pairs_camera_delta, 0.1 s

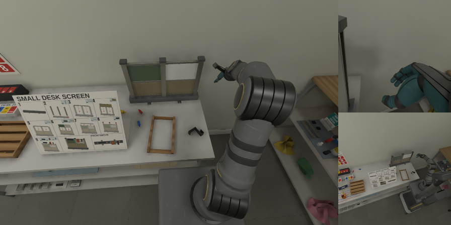R 260 -180 768, -33 31 89, 61 -65 46, 32, tips 13 17 104, 17 62 105, 3 62 105. Base. Camera 694, 0 -59 -81

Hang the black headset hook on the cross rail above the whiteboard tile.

position x=+10 y=+38 z=+35 rotation rx=+2.3 ry=+2.4 rz=+7.8 grip=+1 thumb thumb_x=+0 thumb_y=+0 thumb_z=+0 index index_x=+0 index_y=+0 index_z=+0 middle middle_x=+0 middle_y=+1 middle_z=+0 | base forward=+0 left=+0 turn_left=+0.0
